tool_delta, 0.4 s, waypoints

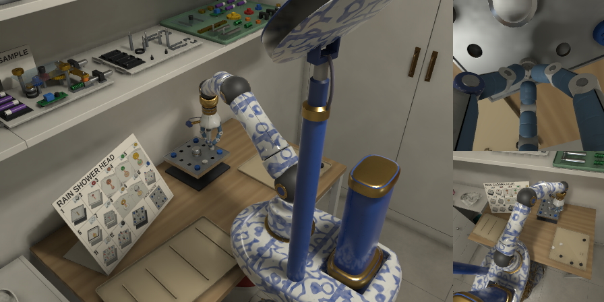R -84 997 1437, 0 100 0, 12 0 99, 9, tips 0 -13 146, 10 6 147, -11 6 147. Base. Camera 1118, -1 59 81, 100 2 0

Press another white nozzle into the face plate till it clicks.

R500500500500500500491t500506500i493496500m507496500 B500500500
